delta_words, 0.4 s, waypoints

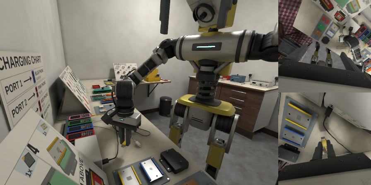R -47 319 412, 0 100 0, -92 0 39, 15. L 104 -67 294, 0 100 0, -73 0 68, 110. Base. Camera 380, 1 28 96, 100 -2 0

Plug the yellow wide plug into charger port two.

R left 31 down 4 near 14 cw 36 close 15 L right 0 B500500500
